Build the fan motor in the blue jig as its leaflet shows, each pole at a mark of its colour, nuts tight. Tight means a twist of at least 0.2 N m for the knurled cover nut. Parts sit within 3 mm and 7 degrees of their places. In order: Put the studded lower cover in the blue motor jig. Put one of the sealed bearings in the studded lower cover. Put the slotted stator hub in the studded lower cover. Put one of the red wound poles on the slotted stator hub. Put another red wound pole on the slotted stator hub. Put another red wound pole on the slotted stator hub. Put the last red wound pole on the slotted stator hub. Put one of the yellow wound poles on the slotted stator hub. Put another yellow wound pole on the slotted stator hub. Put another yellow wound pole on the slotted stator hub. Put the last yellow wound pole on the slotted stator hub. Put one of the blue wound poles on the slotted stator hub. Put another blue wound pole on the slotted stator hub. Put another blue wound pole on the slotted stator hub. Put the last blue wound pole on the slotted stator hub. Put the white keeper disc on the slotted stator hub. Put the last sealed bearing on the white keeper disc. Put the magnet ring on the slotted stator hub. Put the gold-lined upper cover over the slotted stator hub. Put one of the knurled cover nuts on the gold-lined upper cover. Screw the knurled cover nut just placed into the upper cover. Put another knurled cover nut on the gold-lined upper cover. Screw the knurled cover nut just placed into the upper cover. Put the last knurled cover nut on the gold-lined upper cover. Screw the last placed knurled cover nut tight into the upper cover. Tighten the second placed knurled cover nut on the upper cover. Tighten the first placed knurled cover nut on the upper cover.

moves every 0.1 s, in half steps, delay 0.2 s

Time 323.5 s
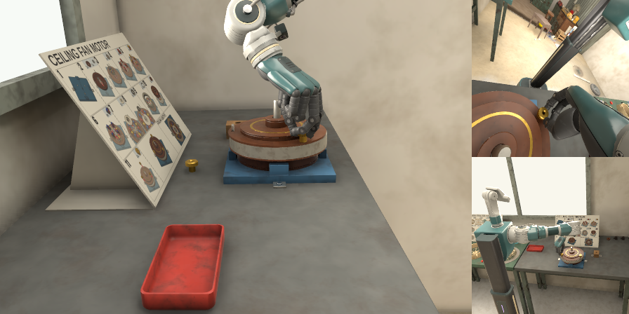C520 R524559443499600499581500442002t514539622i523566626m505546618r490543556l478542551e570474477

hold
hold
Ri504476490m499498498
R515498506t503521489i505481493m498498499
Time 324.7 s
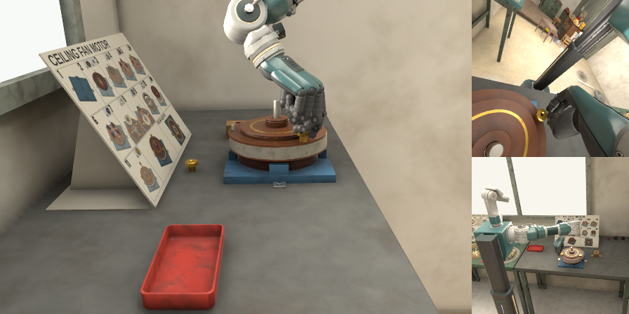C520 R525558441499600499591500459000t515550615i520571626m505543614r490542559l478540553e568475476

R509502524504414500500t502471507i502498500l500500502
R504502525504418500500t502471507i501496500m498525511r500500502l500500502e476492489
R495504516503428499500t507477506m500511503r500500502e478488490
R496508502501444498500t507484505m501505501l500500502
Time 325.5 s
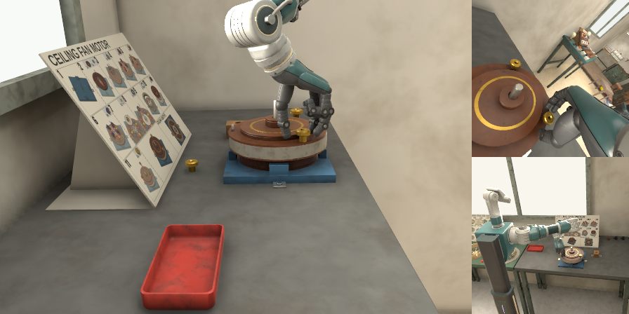C520 R526559445500600500591500541040t517517624i524572626m505573626r490541565l478539559e561473473

Rt499503500i500495500m501496500
Rt500504500i500494500m501495500
R504498498t499504500i500493500m501495500
Rt500504500i500493500m500494500
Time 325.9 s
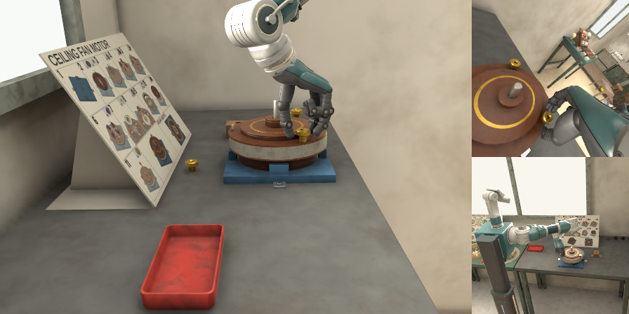C520 R526559444500600500591500541034t515521624i524569626m506571626r490541566l479539559e561473473

Rt500504500i500493500m500494500
Rt500504500i500493499m500494499
Rt500504500i500499499m500494500
Rt500502500m500495500
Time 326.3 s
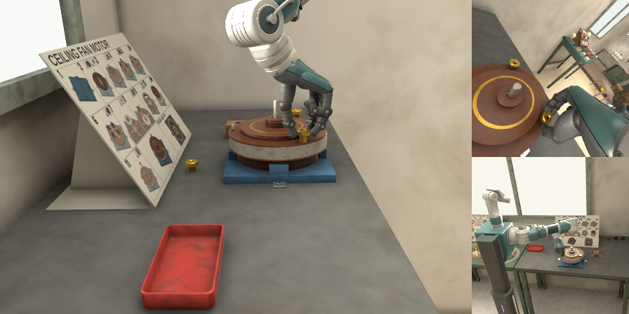C520 R527559444500600500591500541022t515526624i524562626m506563626r490541566l479539559e561473473

Rt501511498i498491498m500495498l500500499
Rt502525492i497483495m499489494r500500497l500500497
R501500498499504502500t504537483i496477491m499482490
R501500498499518502500t505540480i496476489m499481489r500500497
R501498498500534500500t506540480i495474489m499480489r500500497l501500498
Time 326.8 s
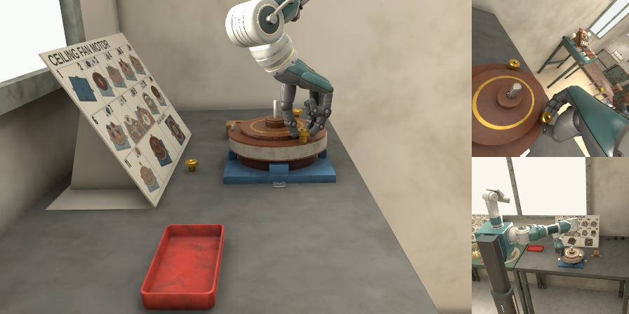C520 R527559444500600500591500541017t515529624i524561626m506560625r490541564l479539558e561473473

R502498497500546500500t506532487i497478492m498483492l501501498
R500498496500554500500t509535485i500477491r500500497l501501498
R500498496499558502500t512538482i498476490m498480490r500500497l500500498
R500498496499552502500t515541480i498475489m499478489l500500498
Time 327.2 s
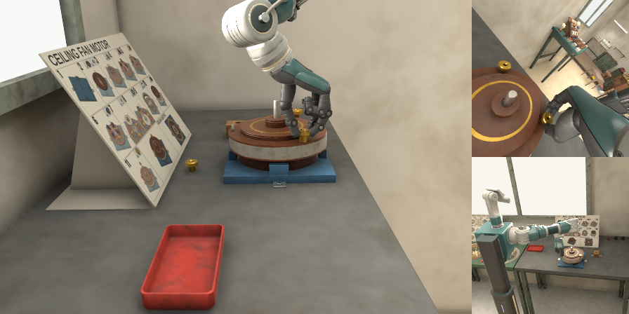C520 R527559445500600500598500521016t510530624i522560626m507560625r490540561l479540555e562474473

R500498493499532502500t517541480m498478488r499501497l500500498
R499498495t519541480i499477489l500501498
Rt519540480
Rt519538480i493476488m501485491r500501499l500501499
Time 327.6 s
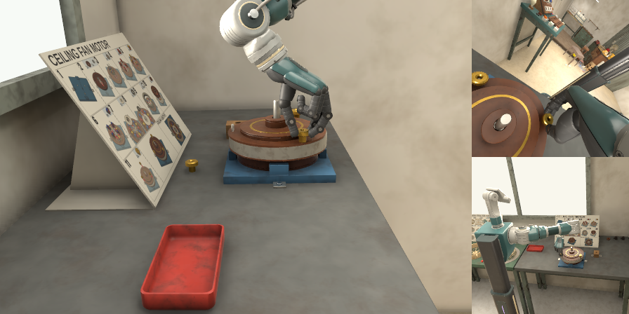C520 R527559444500600500599500488011t506532623i525558626m505557624r490541558l479540553e565475475

R503500499500500500500
Rt519537481i491474487m501486492r500502499l500501499
hold
hold
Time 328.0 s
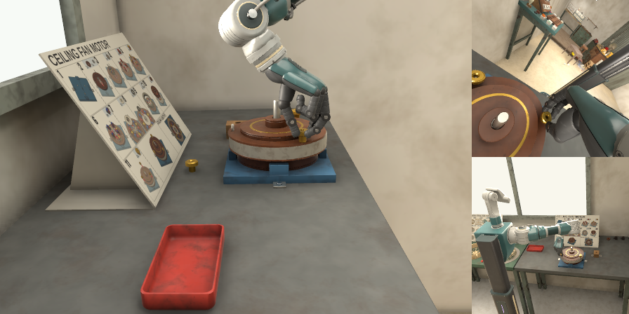C520 R526559443500600500599500488009t508534622i528559626m505555623r490542556l478542551e565475474

R502498504t519537480i492472486m498484491
hold
Rt519537480i494470486m499488493
Rt517535481i495470486m501498499
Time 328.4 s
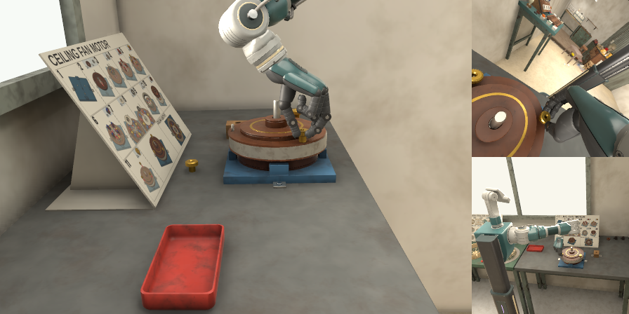C520 R527559443500600499599500488006t511534623i524561627m505548620r490543556l478542551e565475474

Rt510521492i498483493m500499499
R503498511502502501500t500502499i499498499m499499499
R502498513t499499500i499501500m499500500
Rt500498500i499501500m499501500
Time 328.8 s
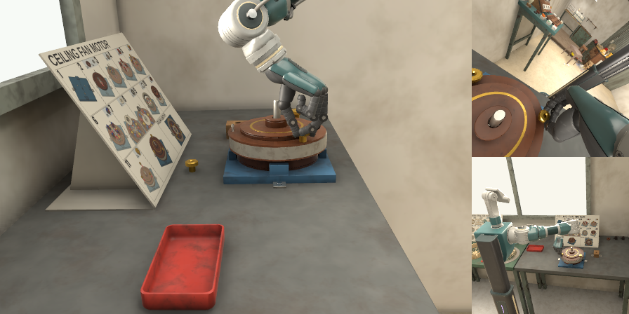C520 R526559442500600499599500488004t512534623i525562627m505545618r490543556l478542551e565475474

R504498509502484501500t501498500i499501500m499502500
R505500507502452501500t501498500i499501499m499503500
R506502506502422501500t503492501i499506499m498515505r500498504l500498503
R504502505503402499500t505488502i500508498m499526508r500499503l500499503
